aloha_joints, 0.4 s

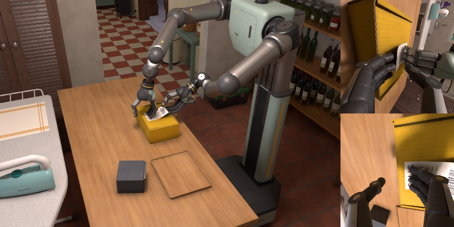R joints 93 -4 -121 54 -59 10 -27, 673 6 110, 20 1 -98, -98 0 -20, 53, tips 0 -36 145, 23 34 146, 0 34 146, -23 35 147. L joints 68 15 -126 107 64 -90 -119, 545 5 117, 85 1 -53, 53 1 85, 19, tips 0 26 145, 23 -17 147, 0 -11 144, -23 -17 146. Torso joints 816. Base. Camera 1057 1325 998, -31 -78 -54, -93 37 0
[1.184, 0.259, -2.208, 1.868, 1.126, -1.563, -2.075, 0.15, 0.000, 0.026, 0.145, 0.023, -0.017, 0.147, 0.000, -0.011, 0.144, -0.023, -0.017, 0.146, 1.618, -0.073, -2.113, 0.942, -1.032, 0.172, -0.467, 0.42, 0.000, -0.036, 0.145, 0.023, 0.034, 0.146, 0.000, 0.034, 0.146, -0.023, 0.035, 0.147, 0.816, 0.000, 0.000, 0.000]

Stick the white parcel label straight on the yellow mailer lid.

[1.190, 0.240, -2.229, 1.862, 1.188, -1.575, -2.114, 0.15, 0.000, 0.026, 0.145, 0.023, -0.020, 0.148, 0.000, -0.011, 0.144, -0.023, -0.019, 0.147, 1.607, -0.069, -2.117, 0.949, -1.018, 0.152, -0.462, 0.43, 0.000, -0.036, 0.145, 0.023, 0.040, 0.148, 0.000, 0.036, 0.148, -0.023, 0.033, 0.147, 0.814, 0.000, 0.000, 0.000]
